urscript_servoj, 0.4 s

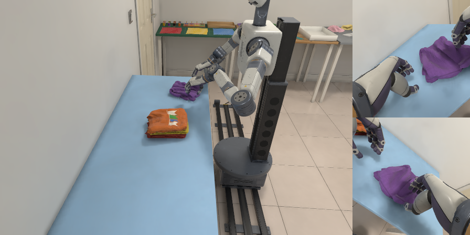R joints 31 32 -66 143 3 -100 69, 372 -50 80, 12 11 -99, 98 12 13, 39, tips 15 20 124, 21 74 125, 4 74 125, -13 75 122, -28 77 109. L joints 36 61 -61 143 20 -68 68, 410 138 89, 13 -18 -97, -96 23 -17, 40, tips 15 -19 124, 21 -74 126, 4 -74 125, -12 -75 122, -28 -77 109. Torso joints 653. Base. Camera 428 1546 816, 5 -83 -55, -100 -7 1
servoj([0.5367, 0.5532, -1.1473, 2.4982, 0.0560, -1.7515, 1.1965]) # right
rq_move(151) # right
set_thumb([0.015, 0.020, 0.124]) # right
set_index([0.021, 0.074, 0.125]) # right
set_middle([0.004, 0.074, 0.125]) # right
set_ring([-0.013, 0.075, 0.122]) # right
set_little([-0.028, 0.077, 0.109]) # right
servoj([0.6196, 1.0620, -1.0651, 2.5020, 0.3550, -1.1832, 1.1899]) # left
rq_move(149) # left
set_thumb([0.015, -0.019, 0.124]) # left
set_index([0.021, -0.074, 0.126]) # left
set_middle([0.004, -0.074, 0.125]) # left
set_ring([-0.012, -0.075, 0.122]) # left
set_little([-0.028, -0.077, 0.109]) # left
set_torso([0.653])
set_base([0.000, 0.000, 0.0000])

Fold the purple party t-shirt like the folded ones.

servoj([0.5165, 0.6033, -1.1249, 2.5040, 0.0737, -1.6981, 1.2016]) # right
set_index([0.021, 0.073, 0.125]) # right
set_ring([-0.013, 0.074, 0.122]) # right
set_little([-0.028, 0.076, 0.109]) # right
servoj([0.6315, 1.0232, -1.0815, 2.4830, 0.3766, -1.2018, 1.1617]) # left
rq_move(152) # left
set_thumb([0.015, -0.020, 0.124]) # left
set_index([0.021, -0.073, 0.126]) # left
set_ring([-0.012, -0.074, 0.122]) # left
set_base([0.000, 0.000, -0.0001])
